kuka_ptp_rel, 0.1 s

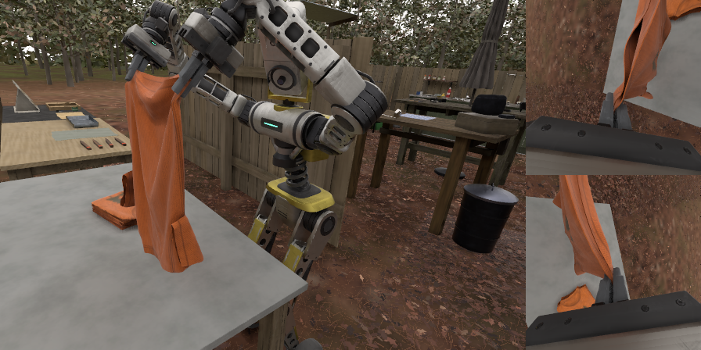R joints 121 25 -76 76 94 -89 -42, 532 -70 1300, 54 28 -79, 82 4 58, 3. L joints 122 46 -76 82 96 -94 -51, 518 228 1300, 56 -22 -80, -82 -4 -57, 3. Torso joints 408. Base. Camera 733 772 1347, -57 -74 -35, -80 60 6

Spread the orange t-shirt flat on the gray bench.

R: GRIP(0.0)
L: GRIP(0.4)
